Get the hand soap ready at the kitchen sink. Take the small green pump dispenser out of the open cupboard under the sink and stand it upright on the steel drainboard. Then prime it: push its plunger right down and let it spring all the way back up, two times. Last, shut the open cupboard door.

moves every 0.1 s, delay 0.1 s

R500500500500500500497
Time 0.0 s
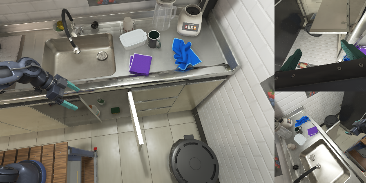C565 R430672318557580483480534592110e353549239

R500504500501501502500
R501510501504504504493
R502520503507507508500e546501493
R502530504510510512493e562503492
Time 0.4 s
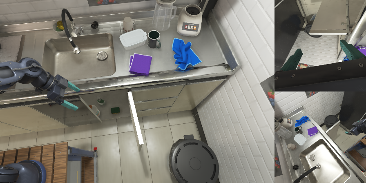C565 R430674319555582483481532593103e355549238

R502537506513512515500e571506492
R501542507514514516497e572509493
R501543508515515516500e570511494
R499544509515515516496
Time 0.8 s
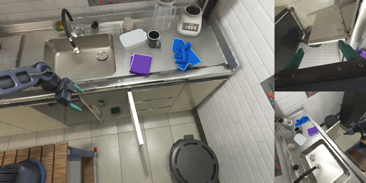C565 R431683320543589487488519597097e375550236

R499544509515516516500
R498544510515516516497
R497544510515517516500
R497544511515517516496
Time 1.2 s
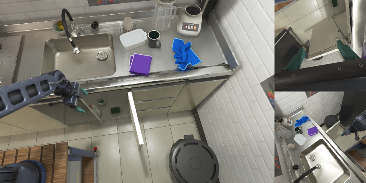C565 R431698323523597498505501600090e395554235

R496543511515516516500
R496543511515516516497e556525499
R496542511514516516500e555527499
R496542511514517516497e554528500
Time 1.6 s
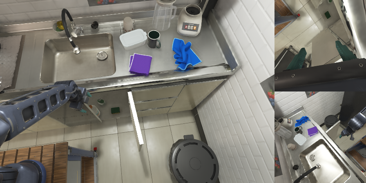C565 R429712327507599511524488596083e412561236

R495542512514517516500e551529502
R495542512515517515496e549530503
R495542512515517515500e548532504
R495541511516516515497e547534505
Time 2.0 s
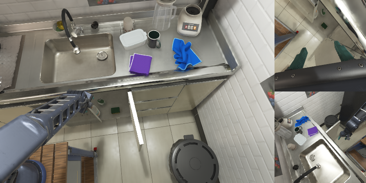C565 R428725330494597525543480588076e428570236

R495541511516516515500
R496541511516516515497
R496541511516516515500
R497542511517515514496
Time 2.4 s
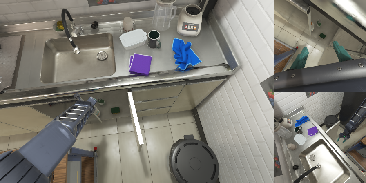C565 R427738334485589543561475575070e443580238

R496543511518515514500
R497544512519515513497
R497545513520515512500
R497546514520514512500e559585499
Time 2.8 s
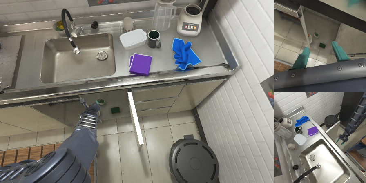C565 R426751338481576561576472559063e458596241

R498548515520513512500e558593498
R499549516520512512500e553598501
R499549518520511512500e544596508
R500550518520509513500e535593515
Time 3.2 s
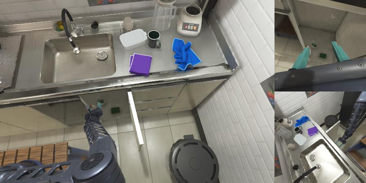C565 R425766342482559579587472541063e476623241

R500551518519507514500e530596509
R501552519518504514500
R501551519515502515500
R501550520512499515500
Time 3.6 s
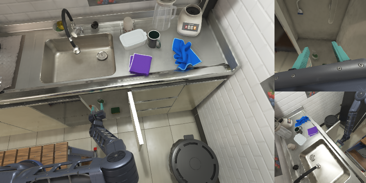C565 R425782348480539590593478530063e487653244

R501546520508497514500
R500543520505495513500
R499540519502494511500
R498539519499493510500e498538518
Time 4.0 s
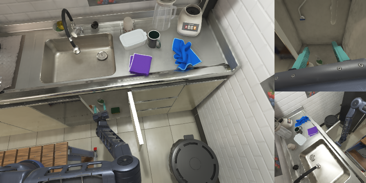C565 R425796355473527592595490531063e491679241

R497538519497492509500
R497538520495490508500
R495540522494488507500
R494543524493486506500
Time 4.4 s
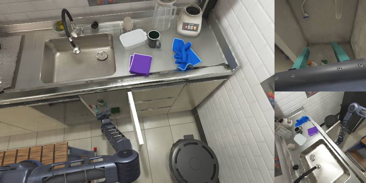C565 R424808361462526589592500540063e490690248

R492550527491484504500
R491555529490482502500e475514581
R491562530490481500500e468519587
R492567531490480498500e461526587
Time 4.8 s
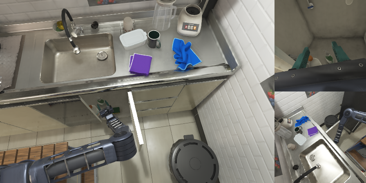C565 R422823369446531578583508554063e485693269

R493570531491480496500e456533584
R495573529493481494500
R498574528494483492500
R500575526496484491500e451554555
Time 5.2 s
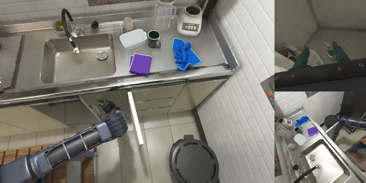C565 R420845378432540562571511570063e472703295

R501575525497486490500e451558546
R502576524498487489500e450563536
R502574523498489488500e450564530
R502572522499491488500e450563523
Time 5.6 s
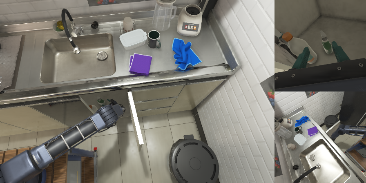C565 R420868386428549549559507580063e457720311

R502562518499493489500e456556515
R502550514500495490500
R502533509500497493500
R501518505
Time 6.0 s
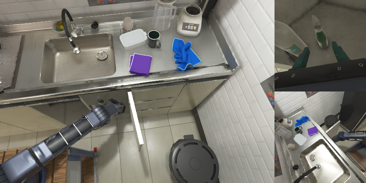C565 R421887391430557543553501585063e442739317

hold
R500502501500500499500
hold
hold
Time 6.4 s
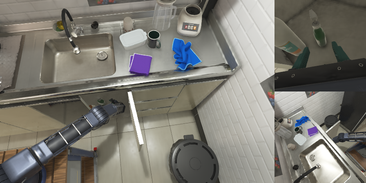C565 R421890392431559542552500585063e439743317

R498500501
R490502505
R479504510
R466507516
